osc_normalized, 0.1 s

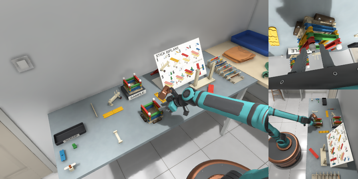R 579 -92 95, 72 15 -68, -21 98 0, 32. Base. Camera 214 519 902, 51 -53 -67, -77 -63 -9

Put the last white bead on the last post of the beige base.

[0.018, -0.012, 0.063, -0.004, 0.010, -0.027, 0.42, 0.000, 0.000, 0.000]
